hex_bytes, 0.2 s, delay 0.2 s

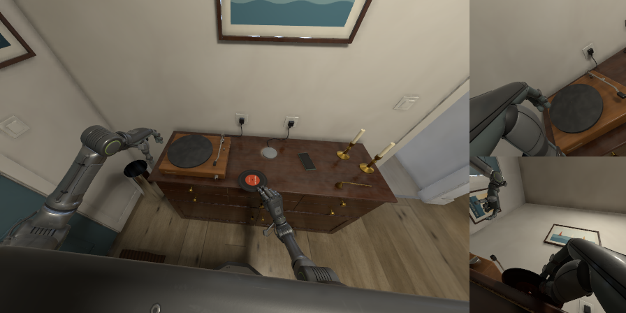R 143 783 425, -44 12 89, -5 -99 11, 0, tips 18 49 148, 27 64 149, 8 63 149, -11 49 68, -26 49 62. L -364 524 488, 4 99 16, -7 16 -98, 90, tips 18 -1 150, 28 -107 149, 7 -111 149, -12 -47 79, -26 -46 71. Camera 1611, 0 76 65, 100 0 0

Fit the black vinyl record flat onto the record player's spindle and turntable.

80A9AE84C7AD87E83AFFF8008008008008008008008008007FC80F7F68008008009227968929C08827BC6AA8017A88018008617FF80085D800800800800800800800
